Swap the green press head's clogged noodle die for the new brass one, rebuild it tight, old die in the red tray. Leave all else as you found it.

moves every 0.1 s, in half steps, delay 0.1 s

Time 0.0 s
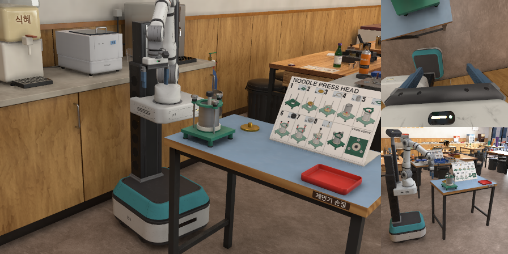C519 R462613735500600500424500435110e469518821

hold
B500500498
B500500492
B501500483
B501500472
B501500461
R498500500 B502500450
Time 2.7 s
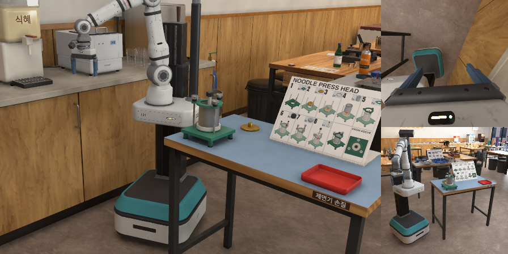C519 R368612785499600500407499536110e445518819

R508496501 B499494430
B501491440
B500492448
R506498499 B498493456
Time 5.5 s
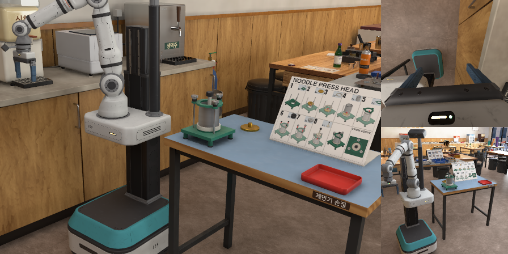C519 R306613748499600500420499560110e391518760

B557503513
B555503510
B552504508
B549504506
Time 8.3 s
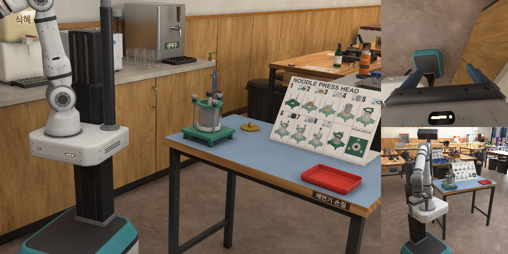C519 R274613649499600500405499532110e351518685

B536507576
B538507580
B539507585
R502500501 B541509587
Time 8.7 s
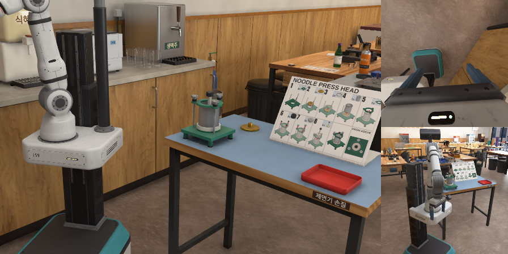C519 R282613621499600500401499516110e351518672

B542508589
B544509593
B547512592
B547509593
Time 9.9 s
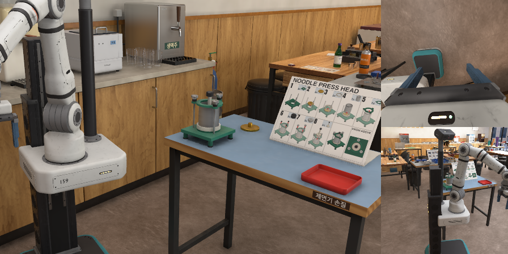C519 R368613528499600500419499442110e382518613

B544515586
B542514589
B546520580
R520500503 B542516580
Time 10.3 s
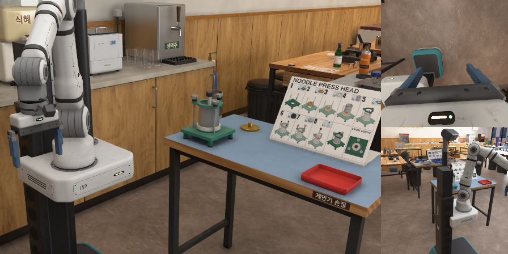C519 R407613514501600500436500423110e402518599

B539517582
B540522574
B538521578
B537521578
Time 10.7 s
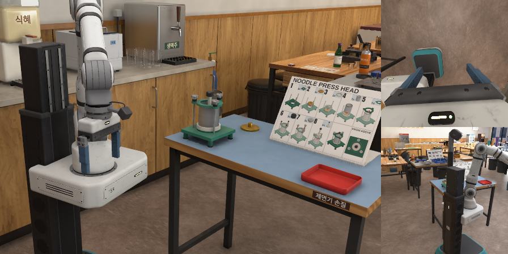C519 R450613510499600499455499410110e422518592

B540526568
B538523568
B538524567
B539527561
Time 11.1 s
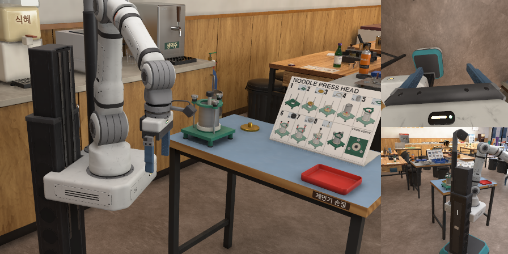C519 R482613515500600499476499403110e439518589

B536524557
B533525553
B532527545
B526525543
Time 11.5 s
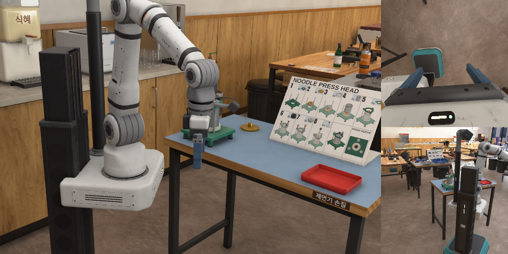C519 R510613524500600500493500400110e455518590

B524526538
R497500500500502500500 B521528531
B518527527
B515527520
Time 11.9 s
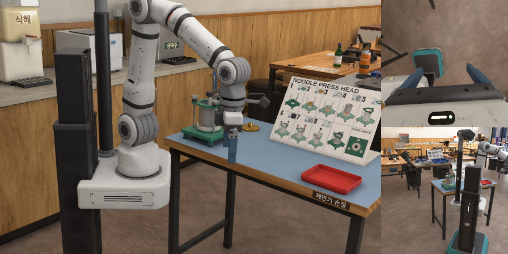C519 R530613534500600499505499400110e467518592

B513528514
B509528507
B506528501
hold
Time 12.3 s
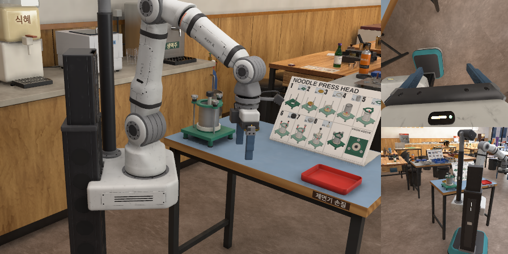C519 R540613540500600499511499401110e473518594

hold
hold
B500500500 E504501
E521504
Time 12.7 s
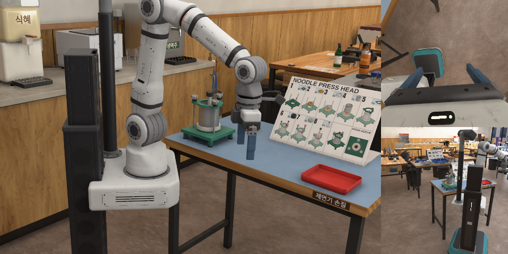C519 R540613540500600499511499401110e473518594

E549510
E583517
E614523
E639528
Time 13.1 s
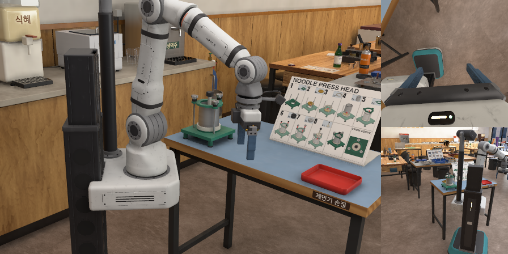C519 R540613540500600499511499401110e473518594

E654531
E660533
E654531
E638528
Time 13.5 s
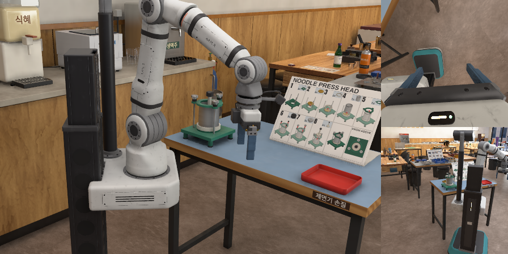C519 R540613540500600499511499401110e473518594

E612523
E579516
hold
hold
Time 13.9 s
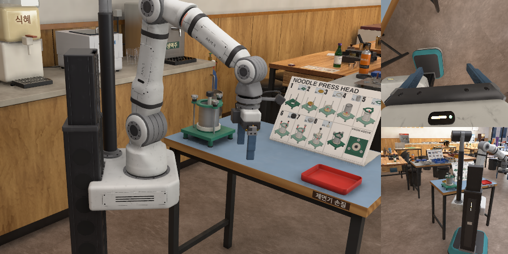C519 R540613540500600499511499401110e473518594

hold
hold
hold
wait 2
R511496523500496500492
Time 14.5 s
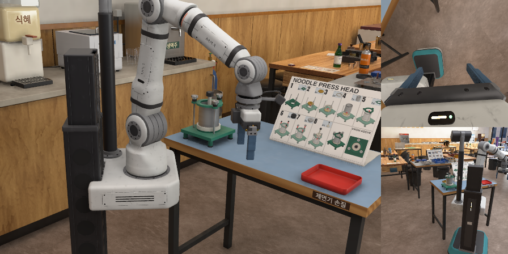C519 R540613540500600499511499401110e473518594

R523490546502494501477
R537484571502490501500
R547482586500488500474
R551480596500486500500
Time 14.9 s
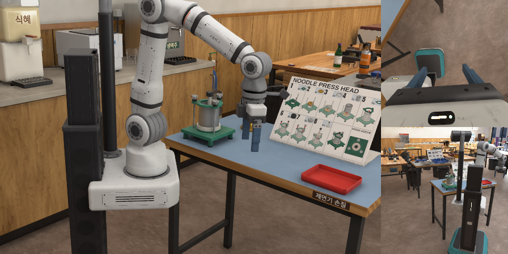C519 R546611551500600500516500401085e473518596

R551480604500486500480
R549478612501484498500
R547476626501484498492
R540474633503482500500
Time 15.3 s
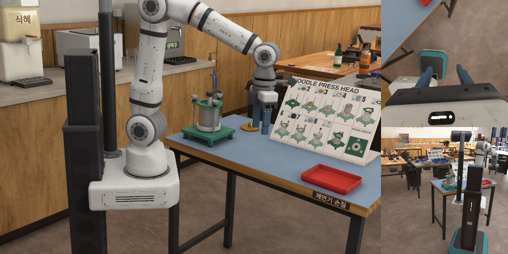C519 R556606573500600499527499404056e472517599

R532474637503482500500
R521474638503482500500
R514474641501482498500
R504478641500482500500
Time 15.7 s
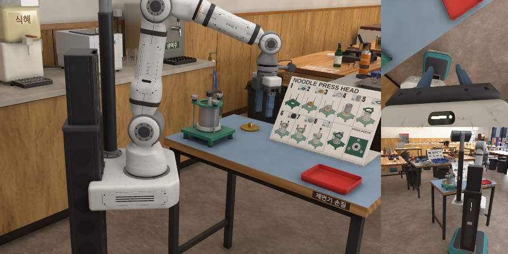C519 R561601602500600499539499408056e472517602

R495480642502484501500
R487482641503484500500
R478484640503482500500
R467486637502482501500
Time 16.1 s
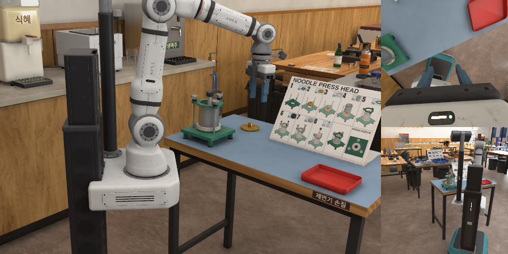C519 R559597635500600499551499414056e473517606

R460488634502484501500
R452490628503484500500
R445492620503484500500
R441494613502484501500
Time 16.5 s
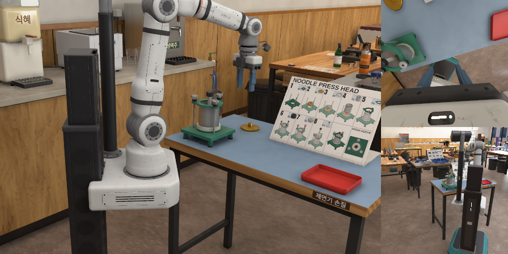C519 R549594661500600499561499421056e474518610

R437498607502486501500
R433500602502486501500
R430498597502486501500
R427498593502486501500
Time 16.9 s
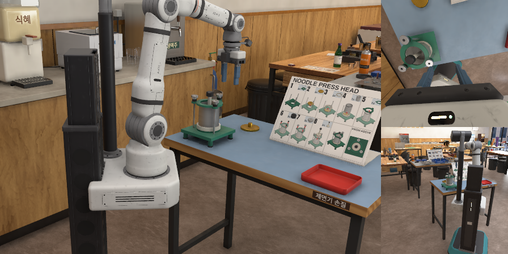C519 R537594680500600499568499427056e474518613

R430500590502488501500
R439502577502490501500
R453502562502492501500
R473500534
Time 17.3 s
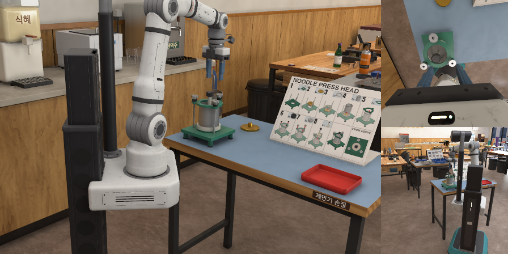C519 R523594697500600499574499432056e474519619

R491500513
hold
hold
hold
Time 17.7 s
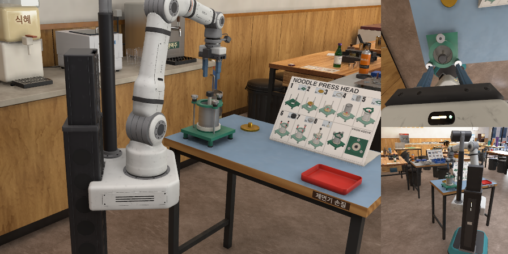C519 R521594700500600500574500433056e474519621

hold
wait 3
R498522506500498500500
R495544511
R496560509
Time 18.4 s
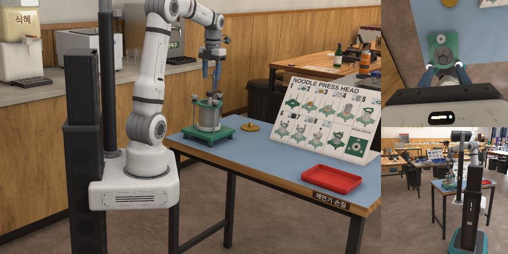C519 R521597700500600500575500434056e475519621

R499562504
R500560500
R500554500
R498540499
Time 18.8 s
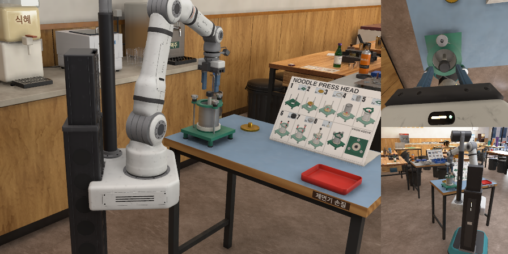C519 R520610701500600500575500434056e476520625

R500526500500500500460
R500512500500500500460
R500506500500500500460
R500502500500500500460
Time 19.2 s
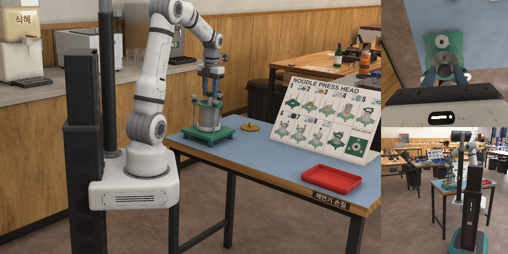C519 R520615701500600500575500434040e477521627

R500500500500500500465
hold
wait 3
R500478500
R500454500
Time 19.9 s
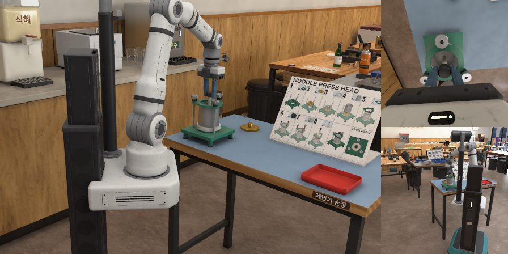C519 R520615701500600500575500434031e478521627

R500426500
R500408500
R500400500
R501400498
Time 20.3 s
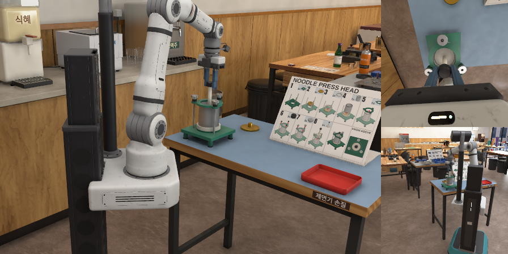C519 R520599701500600500575500434031e475520622

R508402496
R519408487
R546442467
R572480448
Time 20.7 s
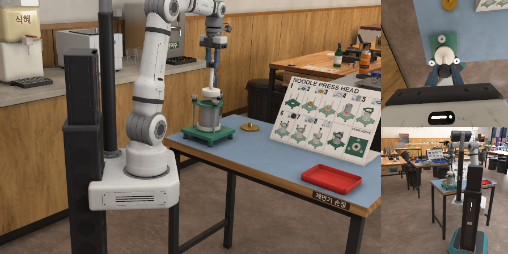C519 R522581700499600500575500434031e474519621

R586506439
R582520441
R567548452
R549576466
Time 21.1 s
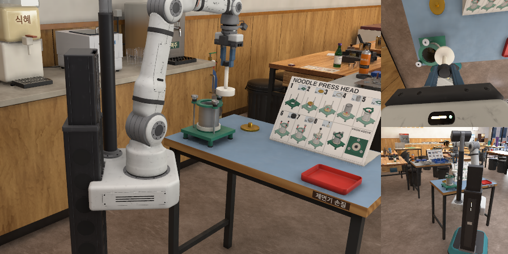C519 R540581688499600500575501434031e479519619

R534594477
R522602484
R518604486
R518602486
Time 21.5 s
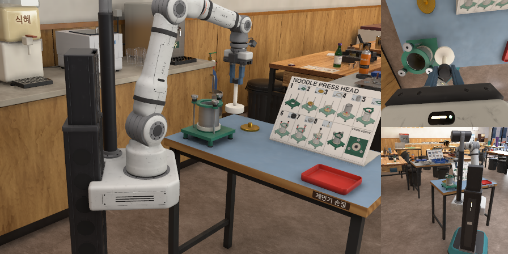C519 R546599683500600500575500434031e482520620

R518602486
R517600487
R511590491
R505574494
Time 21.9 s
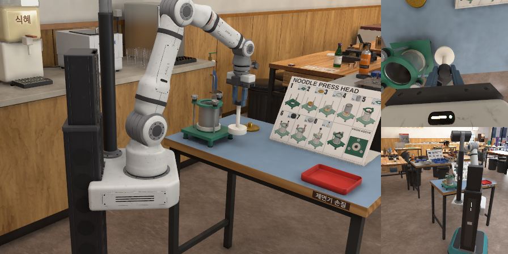C519 R550620681500600500575500434031e488523624

R501550496
R500530500500500500516
R500514500
R500506500
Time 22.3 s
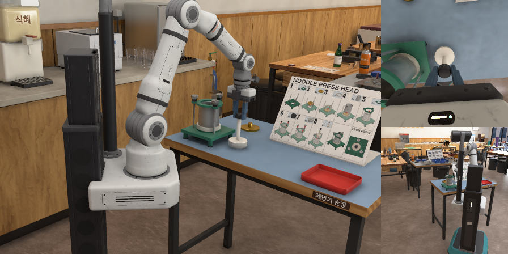C519 R551632680500600500575500434032e492525627

hold
hold
hold
R497466500500510500497
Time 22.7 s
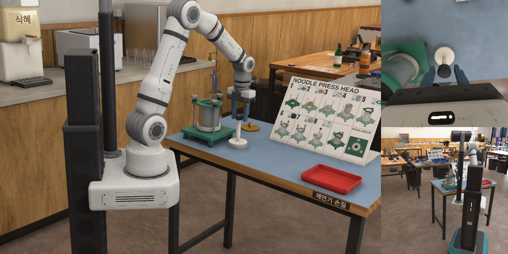C519 R551633680500600500575500434047e493525628

R492436501500528500500
R479430505501562498500
R470446508500594500500
R464458509499612502500
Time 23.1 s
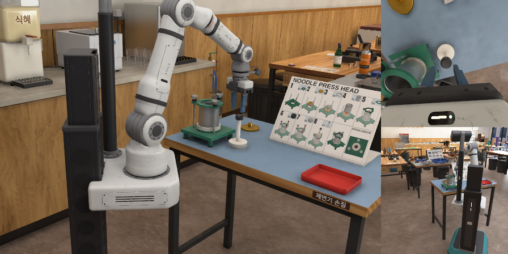C519 R548622681500600500551500414044e488523624

R464464509499616502500
R464468509500616500500
R464468509500616500500
R464470509500616500500
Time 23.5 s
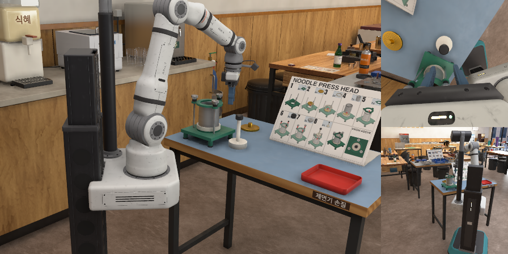C519 R541615682500600500471500404044e482520621

R464472509500616500500
R464480509499618502500
R464484509499618502500
R464486509500616500500
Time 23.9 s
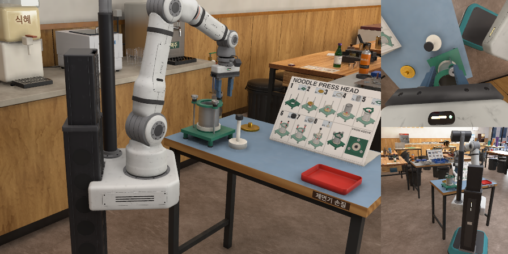C519 R533610684500600500409500458044e477519618

R465486507500612500500
R469488505500598500500
R476492505500578500500
R488496503500546500500
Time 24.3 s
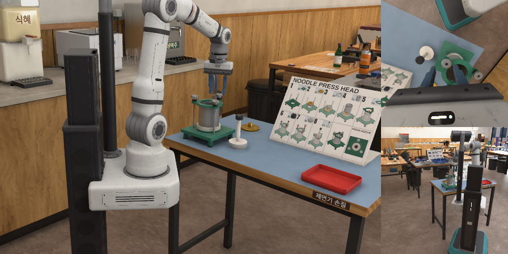C519 R526607685500600500405500530044e473518615

hold
hold
hold
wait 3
R499510502
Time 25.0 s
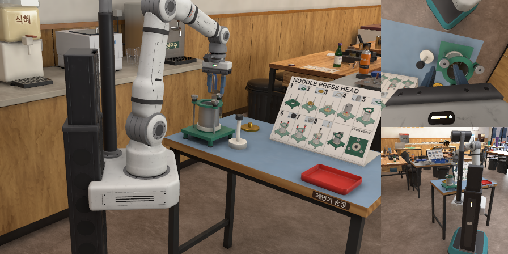C519 R526607686500600500410500543044e473518615

R499522502
R500536500
R501542498
R500536500
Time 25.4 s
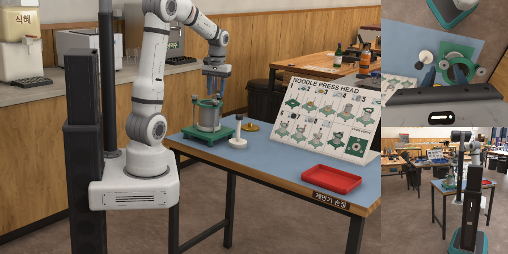C519 R525612686500600500410500543044e474519617

R500526500500500500460
R498514499500500500460
R500506500500500500460
R500502500
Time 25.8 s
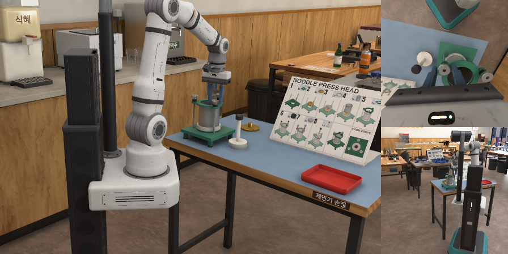C519 R525617686500600500410500543033e475519618

hold
hold
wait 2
R500502500500450500500
R500502500500400500500
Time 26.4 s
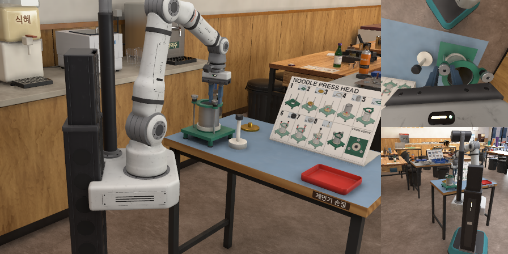C519 R526617686500600500408500540028e475519618

R500502500500376500500
R500502500500374500500
R500502500500374500500
R499502502500374500500
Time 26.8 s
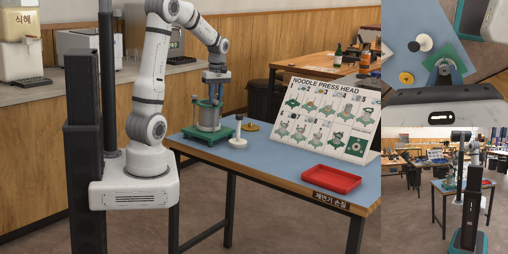C519 R526617686500600500410500456028e475519618

R499502502502374501500
R499502502502374501500
R500502500500374500500
R500502500500374500500
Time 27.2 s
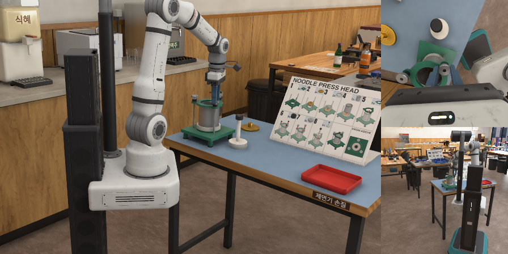C519 R526617686500600500478500403028e475519618

R500502500500374500500
R500500500500374500500
R500500500500372500500
R500500500499374502500
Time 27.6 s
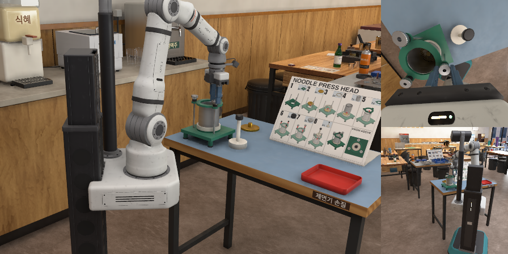C519 R526617686500600500562500422028e475519618

R500500500499376502500
R500500500502374501500
R500500500502374501500
R500500500500376500500
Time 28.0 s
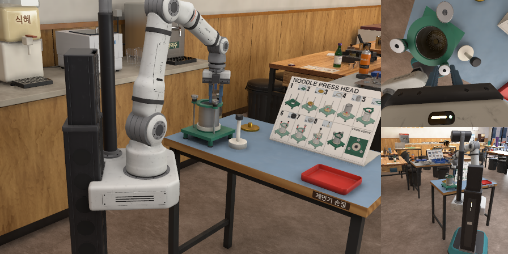C519 R526617686500600500600500501028e475519618

R500500500500376500500
R500500500500374500500
R500500500500374500500
R500500500500374500500
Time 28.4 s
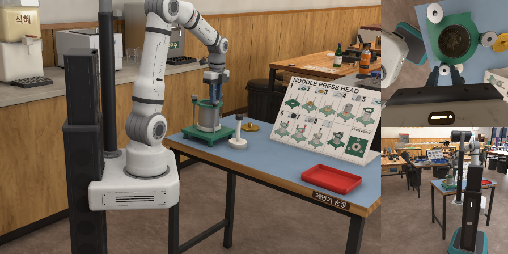C519 R526617686500600500553500585028e475519618

R500500500500376500500
R500500500500376500500
R500500500500376500500
R500500500500382500510
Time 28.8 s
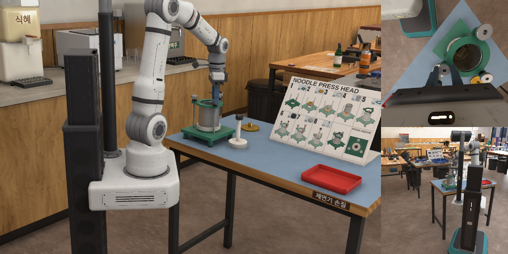C519 R526617686501600500478500597028e475519618

R500500500500418500500
R500502500499468502500
R500500500499536502500
R500500500500592500500
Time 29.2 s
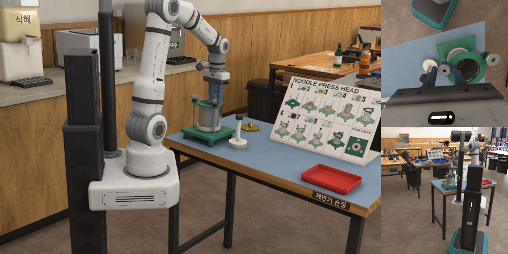C519 R526617686500600500444500583038e475519618

R500500500501620498500
R500500500500624500500
R500500500500624500500
R500500500498626499500
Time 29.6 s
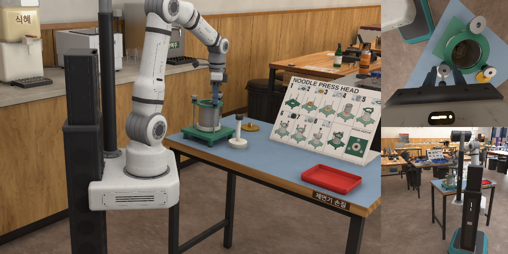C519 R526617686500600500517500599038e475519618

R498498499498626499500
R500500500500624500500
R500500500500624500500
R500500500500626500500
